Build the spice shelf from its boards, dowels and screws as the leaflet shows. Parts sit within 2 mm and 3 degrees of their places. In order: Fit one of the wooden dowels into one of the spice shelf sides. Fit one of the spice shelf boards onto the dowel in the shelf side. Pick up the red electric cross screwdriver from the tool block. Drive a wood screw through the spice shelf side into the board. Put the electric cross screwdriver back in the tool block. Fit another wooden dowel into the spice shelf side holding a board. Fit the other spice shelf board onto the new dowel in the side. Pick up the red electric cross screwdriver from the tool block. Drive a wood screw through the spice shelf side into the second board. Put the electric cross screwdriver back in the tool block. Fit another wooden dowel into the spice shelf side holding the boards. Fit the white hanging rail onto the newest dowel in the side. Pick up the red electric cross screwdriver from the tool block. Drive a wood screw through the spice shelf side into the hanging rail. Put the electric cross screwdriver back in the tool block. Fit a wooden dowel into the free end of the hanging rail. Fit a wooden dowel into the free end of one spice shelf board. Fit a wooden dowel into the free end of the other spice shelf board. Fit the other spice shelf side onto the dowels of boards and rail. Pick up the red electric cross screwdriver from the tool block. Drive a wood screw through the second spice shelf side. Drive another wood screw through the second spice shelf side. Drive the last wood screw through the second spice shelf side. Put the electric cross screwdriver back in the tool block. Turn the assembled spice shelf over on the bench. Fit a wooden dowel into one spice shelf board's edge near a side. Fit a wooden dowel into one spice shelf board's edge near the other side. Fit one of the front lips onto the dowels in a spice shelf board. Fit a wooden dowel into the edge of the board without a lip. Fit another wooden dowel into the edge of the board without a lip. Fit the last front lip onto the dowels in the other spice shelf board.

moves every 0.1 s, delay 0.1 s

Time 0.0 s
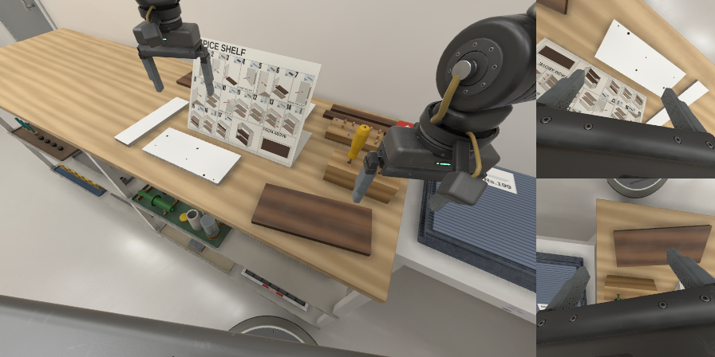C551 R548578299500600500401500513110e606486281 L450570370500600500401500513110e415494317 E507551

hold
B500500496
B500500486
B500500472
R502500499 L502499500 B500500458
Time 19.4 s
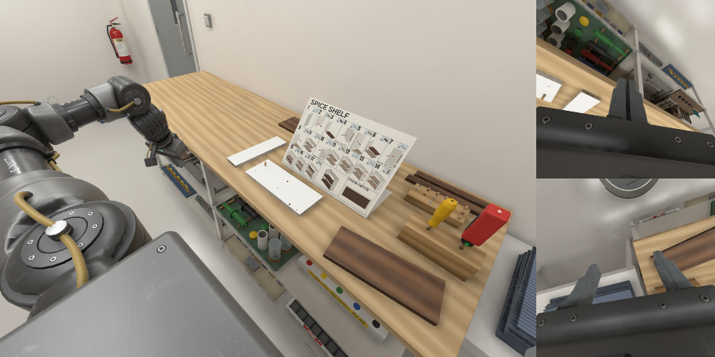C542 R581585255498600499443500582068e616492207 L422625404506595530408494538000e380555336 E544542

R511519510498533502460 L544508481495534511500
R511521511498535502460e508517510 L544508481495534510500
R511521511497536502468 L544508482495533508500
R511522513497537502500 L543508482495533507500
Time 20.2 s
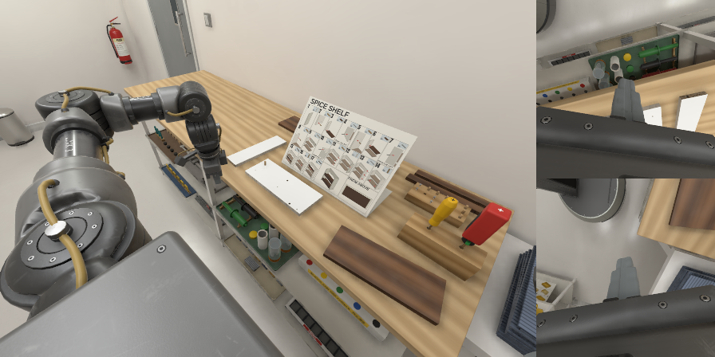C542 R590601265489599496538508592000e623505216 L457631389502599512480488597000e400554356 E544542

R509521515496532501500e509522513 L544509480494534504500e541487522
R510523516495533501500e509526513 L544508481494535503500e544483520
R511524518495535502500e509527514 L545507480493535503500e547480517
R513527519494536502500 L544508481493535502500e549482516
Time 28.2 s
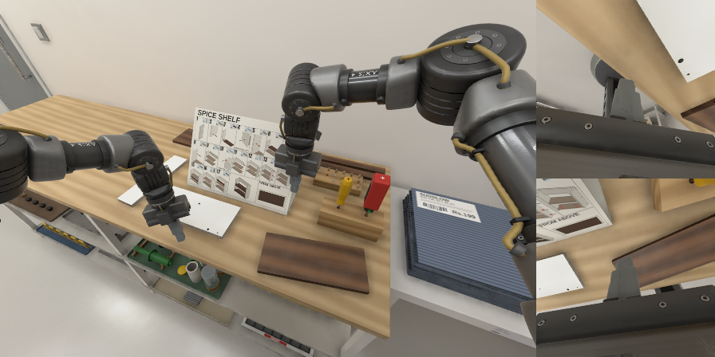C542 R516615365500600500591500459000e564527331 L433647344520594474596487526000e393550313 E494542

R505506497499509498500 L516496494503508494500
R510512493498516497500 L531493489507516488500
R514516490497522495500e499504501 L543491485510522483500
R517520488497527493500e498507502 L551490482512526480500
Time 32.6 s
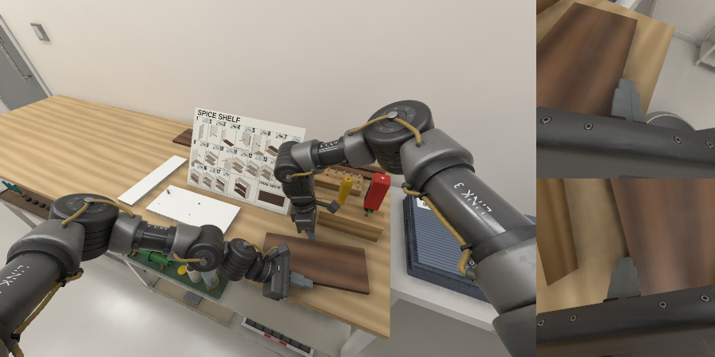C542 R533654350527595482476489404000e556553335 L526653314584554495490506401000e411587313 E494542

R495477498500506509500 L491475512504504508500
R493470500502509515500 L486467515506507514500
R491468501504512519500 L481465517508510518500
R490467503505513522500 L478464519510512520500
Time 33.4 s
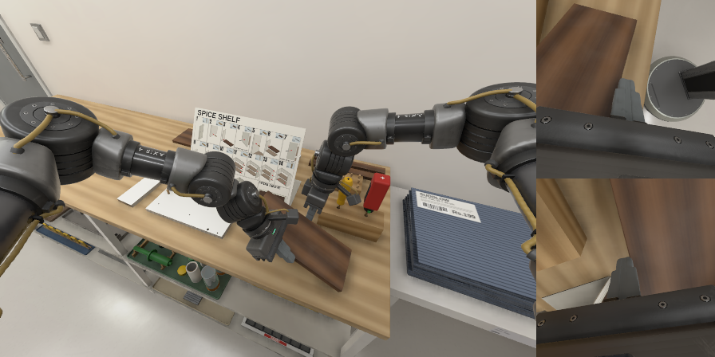C542 R526631355477597500453489412000e595544329 L509631322547587487456511411000e423539320 E494542

R486476501510513521500 L478474520515513519500e528447489
R485477501512513521500 L478475521516513518500
R484478501513513520500 L478477521518513517500
R484480500513512519500 L479480520519514516500
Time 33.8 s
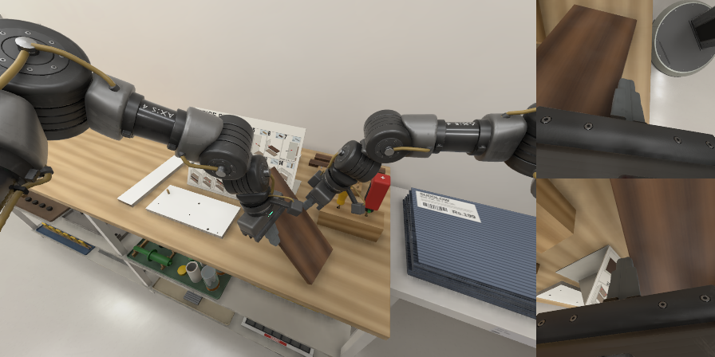C542 R522622357455586525439491421000e610548321 L499622329521598498437512423000e433520315 E494542

R483483500514512519500 L479483520519514516500
R482486499516512518500 L479486521519514515500
R481489499517512517500 L480489521520514514500
R481492499517512516500 L481492521521515512500
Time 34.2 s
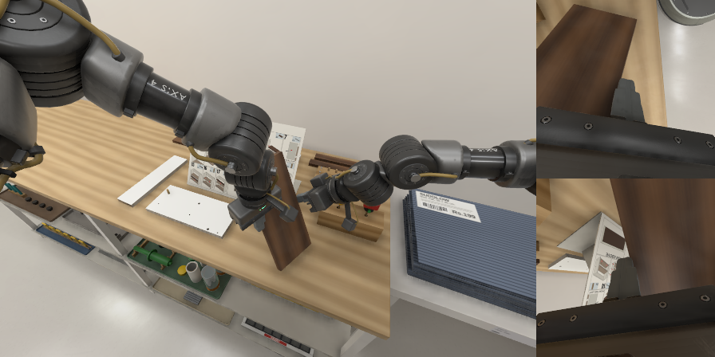C542 R518617359445567550428493430000e617555318 L491617335502599516422512438000e441511311 E494542

R480494499517511515500 L482494520521515511500e510496496
R481497497516509512500 L485497519520513509500e502507504
R482499497515508510500 L488498517518512507500e500511507
R485500497512506509500 L492499514515510505500e501508505
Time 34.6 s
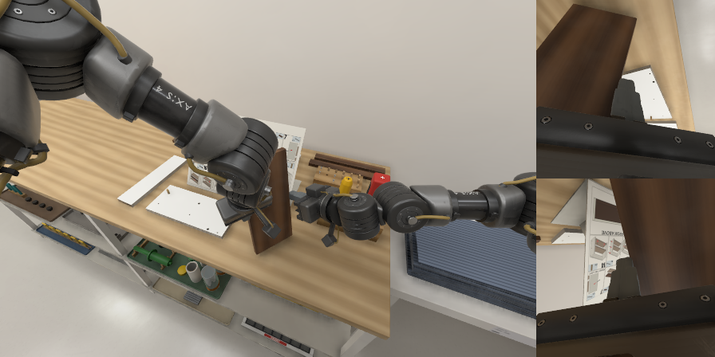C542 R512616361448540575417496444000e618581312 L481616342490590543410510458000e445510310 E494542

R488502496508504507500 L497499511512508503500e502506503
R492501496505502504500 L501499507508506501500e501505502
Le499504502
hold
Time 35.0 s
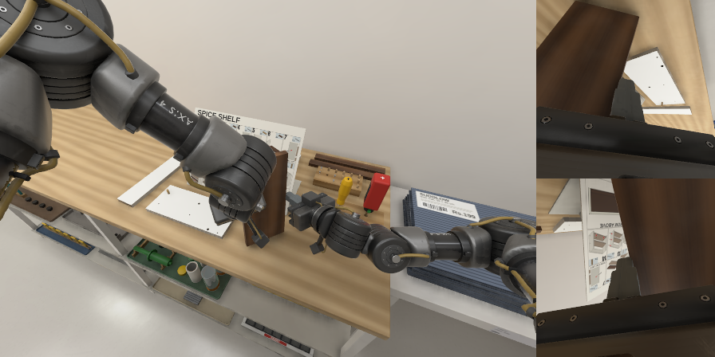C542 R511616361451532581414496450000e614597308 L478616345489584552407509465000e445512311 E494542

hold
hold
hold
R493500494502497502500 L505501500503501498500e500504502
R492503493504498502500 L504504500504502499500e501510505
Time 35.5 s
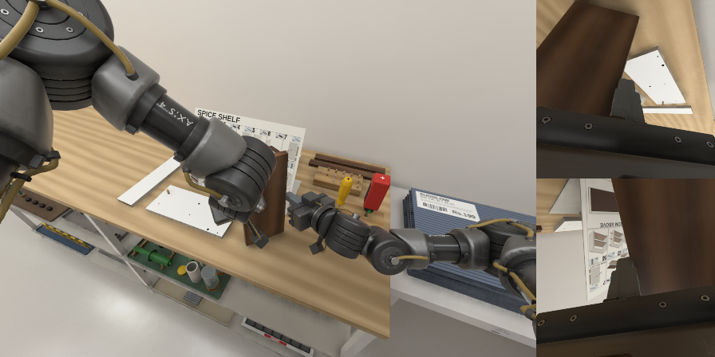C542 R511616361451532581414496450000e614598307 L478616345489584553407510466000e445512311 E494542

R493506493504498502500 L504506499505502499500e502513506
R493506494504498501500 L505506500505502499500e502513506
R494504495503498501500 L506505500
R494503495 L506504501
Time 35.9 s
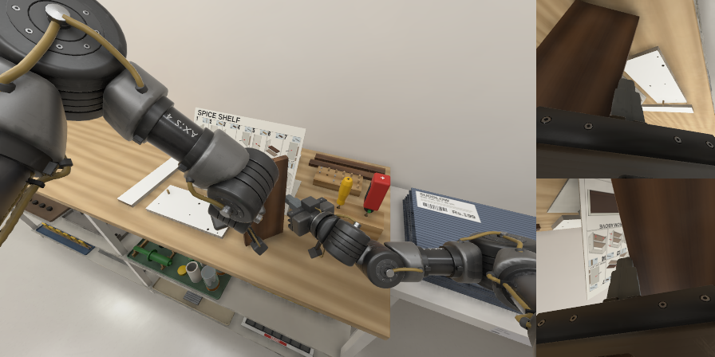C542 R511619360451526583413498450000e611606303 L478619344488581557406510467000e447517313 E494542

hold
hold
hold
hold
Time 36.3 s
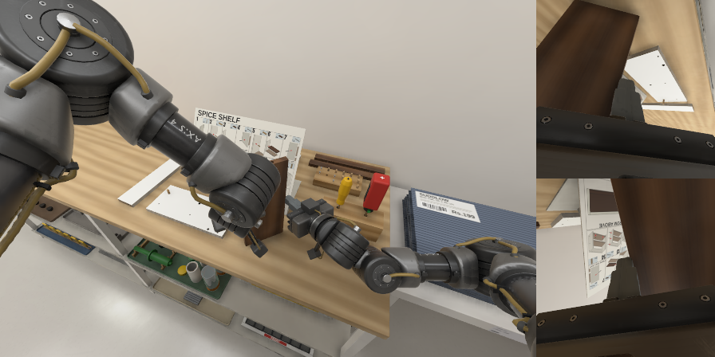C542 R511619360451525584413497450000e611607303 L478619344488581558406511467000e447517313 E494542

R494504497 L505503502
R495504497
L504503501
R496504498
L503503501
R497504498 L502503501
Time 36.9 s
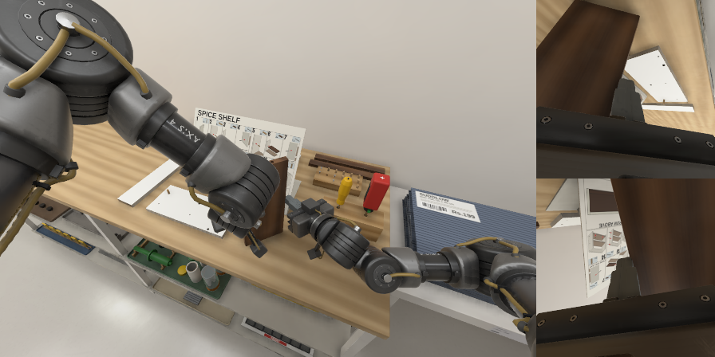C542 R511619360451525584413497450000e611607303 L478619344489580558406511467000e447517313 E494542

hold
L502503501
R497504499
hold
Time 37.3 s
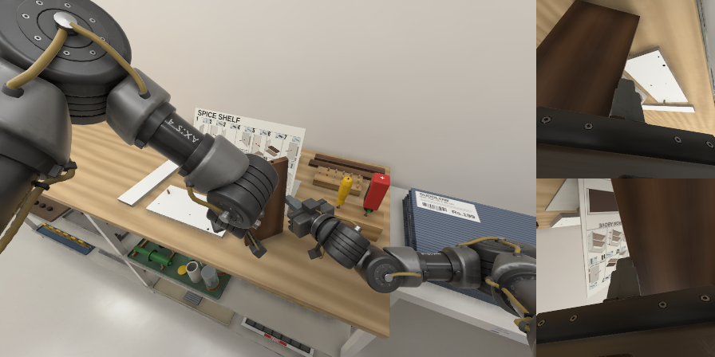C542 R511619360450525583414497449000e612606303 L478619344490580559406511467000e446517314 E494542

hold
hold
hold
R498503498e500496503 L501503500
hold
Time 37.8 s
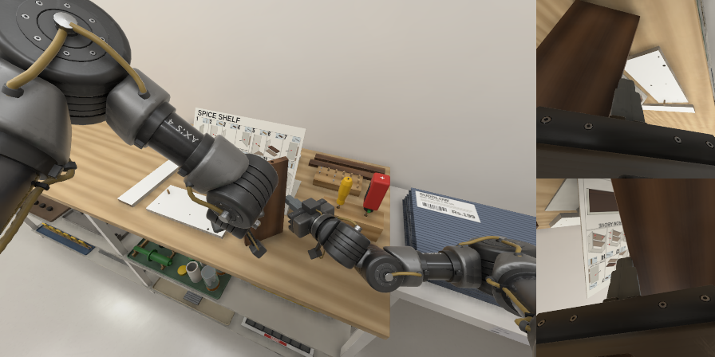C542 R511619360450525583414497449000e612606304 L478619344490580558406512468000e446517314 E494542

R498503499 L500502500
hold
R499503499 L500501500
hold
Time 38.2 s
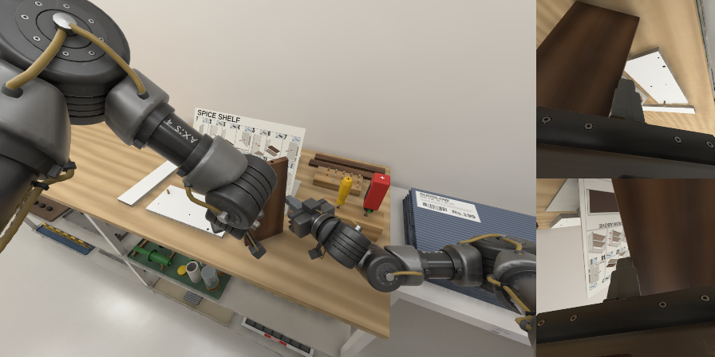C542 R511619360450525583414497449000e612605304 L477619344490581558406512468000e446518313 E494542

hold
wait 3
R499502500 L499500500
R500502500 L498500500
hold
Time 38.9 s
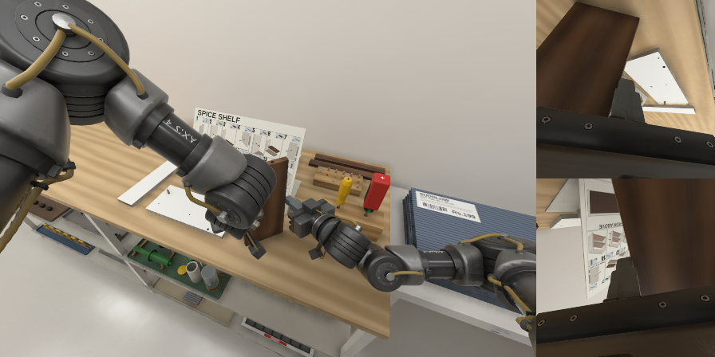C542 R511619360450525583414497449000e612604304 L477620344491581558406512468000e445518313 E494542

R501500500 L498500499
L499500499
hold
hold
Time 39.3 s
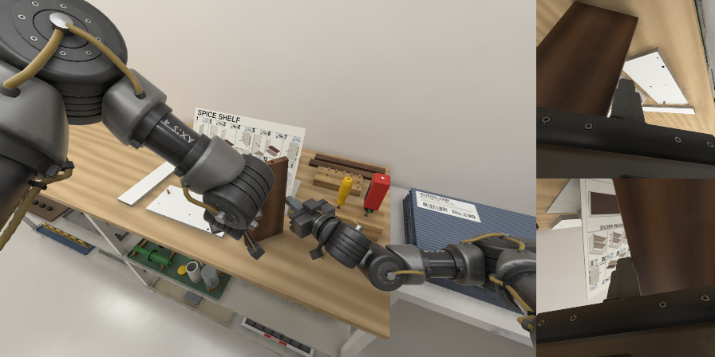C542 R511619360449526582414497448000e613604303 L477620343491581558406512468000e445518313 E494542

hold
hold
hold
hold
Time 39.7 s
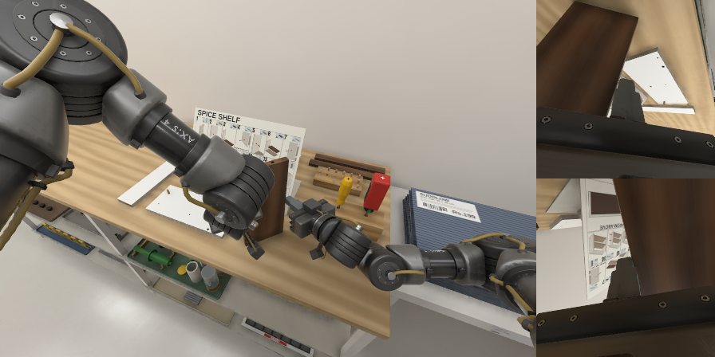C542 R511619360449526582414497448000e613604303 L477620343491581558406512468000e445518313 E494542

hold
hold
hold
R500500500
